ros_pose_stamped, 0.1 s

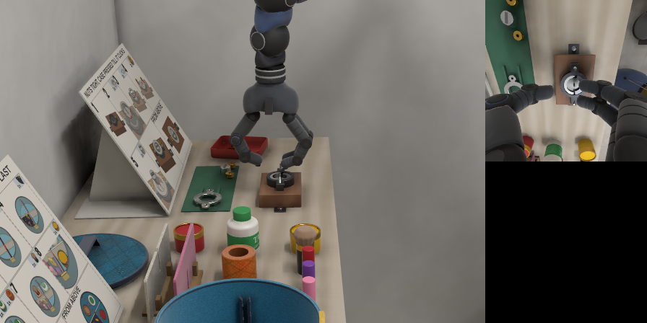R 739 -324 872, 2 0 -100, -100 -5 -2, 39, tips 0 -31 160, 15 30 160, -15 30 161. Base. Camera 496 1182 1459, 19 -92 -36, -98 -18 -5
pose: {position: {x: 0.7389, y: -0.3238, z: 0.8716}, orientation: {x: -0.723, y: 0.691, z: -0.007, w: 0.005}}
gripper: {position: 0.0385}
thumb: {thumb_x: 0.0000, thumb_y: -0.0315, thumb_z: 0.1596}
index: {index_x: 0.0152, index_y: 0.0296, index_z: 0.1604}
middle: {middle_x: -0.0152, middle_y: 0.0296, middle_z: 0.1606}
base: {forward: 0.0000, left: 0.0000, turn_left: 0.000}

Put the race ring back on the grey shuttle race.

pose: {position: {x: 0.7670, y: -0.3130, z: 0.8768}, orientation: {x: -0.726, y: 0.686, z: -0.039, w: 0.029}}
gripper: {position: 0.0534}
thumb: {thumb_x: 0.0000, thumb_y: -0.0388, thumb_z: 0.1623}
index: {index_x: 0.0152, index_y: 0.0378, index_z: 0.1651}
middle: {middle_x: -0.0152, middle_y: 0.0373, middle_z: 0.1653}
